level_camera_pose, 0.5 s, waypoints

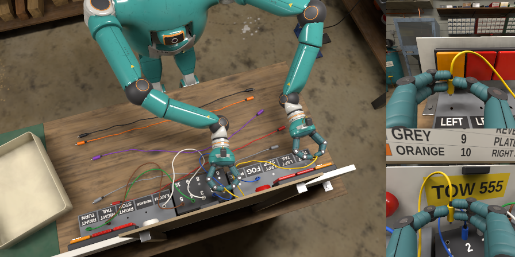R 116 990 148, 5 4 -100, -100 -3 -5, 4, tips 0 -11 128, 12 10 130, -12 11 130. L 432 992 261, 28 2 -96, -96 7 -28, 4, tips 0 12 129, 12 -8 130, -12 -11 130. Base. Camera 1110, 1 94 35, 100 -1 0
R529748287505504400400497495004t500500500i500500500m500500500 L608748315528502404404507472004t500500500i500500500m500500500 B500500500

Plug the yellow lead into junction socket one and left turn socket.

R530756287496502400400494504000t500516489i500486491m500485491 L608756314534498406406504466000t500481486i500514490m500517490 B499500500
